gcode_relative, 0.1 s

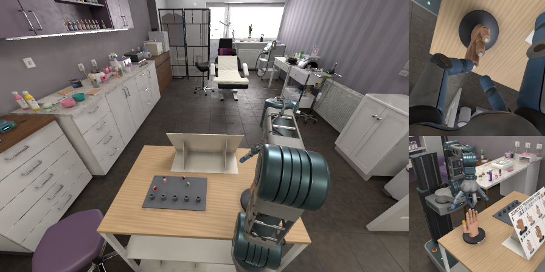R 494 -45 272, 2 -9 -100, 97 -23 4, 23, tips 0 -21 157, 113 0 147, 0 21 157, -113 0 147. Base. Camera 26 173 752, 80 9 -59, 11 -99 0

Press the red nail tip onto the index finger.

G91 G1 X0.4 Y27.7 Z-0.7 A0.2 B0.0 C2.0 S25.9
M100 (index) 1.7 0.0 -1.6
M100 (middle) 0.0 1.2 0.6
M100 (ring) -1.0 0.0 -0.1
